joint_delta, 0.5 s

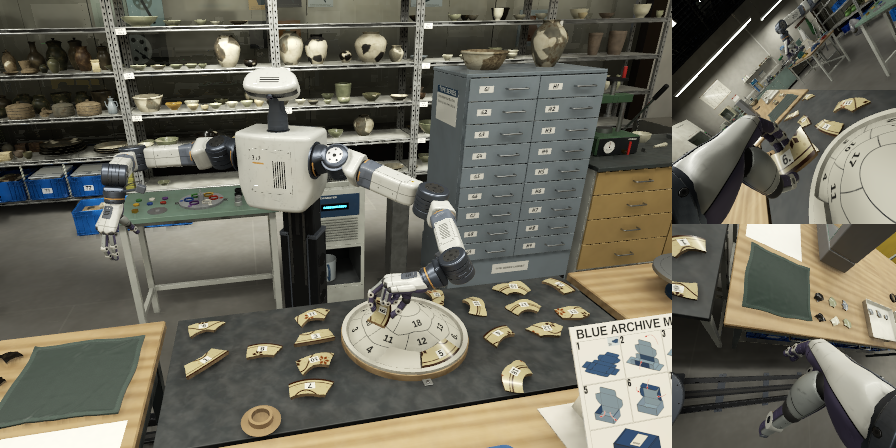R joints 64 79 -60 116 77 -82 36, 448 -370 207, -34 0 -94, 94 0 -34, 96, tips 15 -12 123, 23 106 124, 6 106 125, -10 40 66, -21 39 60. L joints 42 74 -46 61 142 -87 -103, 486 492 164, 17 -37 -91, -18 90 -40, 38, tips 15 -19 124, 24 -73 125, 6 -72 125, -10 -42 56, -22 -42 51. Torso joints 770. Base. Camera 1478 727 849, -86 -31 -40, -34 94 -2

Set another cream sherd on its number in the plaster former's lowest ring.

R500500500501500500500500t500500500i500500500r499500500l500500500 L455525515531543516430485t501488498i500506499m500506498r500500500l501500500 B500500500
